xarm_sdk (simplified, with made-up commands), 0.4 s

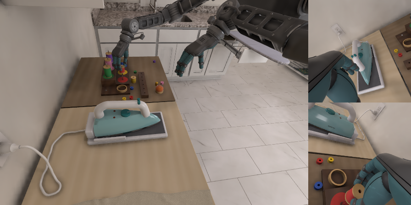R 594 -279 115, 3 0 -100, 82 57 2, 25, tips 15 26 124, 24 66 125, 6 67 126, -10 43 56. L 395 60 255, 0 0 -100, -100 0 0, 96, tips 15 12 123, 21 -106 124, 4 -106 125, -13 -107 122. Base. Camera 778 494 567, -34 -65 -68, -91 42 6
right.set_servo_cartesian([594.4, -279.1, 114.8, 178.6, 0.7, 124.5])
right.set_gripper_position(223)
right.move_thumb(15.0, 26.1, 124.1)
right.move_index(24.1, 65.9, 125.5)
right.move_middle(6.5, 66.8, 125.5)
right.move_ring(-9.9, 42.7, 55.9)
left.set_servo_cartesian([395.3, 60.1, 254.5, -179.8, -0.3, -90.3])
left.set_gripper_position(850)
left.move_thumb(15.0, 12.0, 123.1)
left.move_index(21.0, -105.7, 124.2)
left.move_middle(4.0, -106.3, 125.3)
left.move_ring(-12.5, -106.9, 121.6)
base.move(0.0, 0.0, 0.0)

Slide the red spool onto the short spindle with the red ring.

right.set_servo_cartesian([593.2, -279.2, 108.6, 178.7, 0.7, 124.5])
right.set_gripper_position(88)
right.move_thumb(15.9, 34.2, 122.2)
right.move_index(22.7, 61.9, 124.5)
right.move_middle(6.4, 62.7, 124.3)
right.move_ring(-9.9, 41.9, 56.5)
left.set_servo_cartesian([395.1, 60.2, 254.5, -179.8, -0.3, -90.3])
base.move(0.0, -0.1, 0.0)
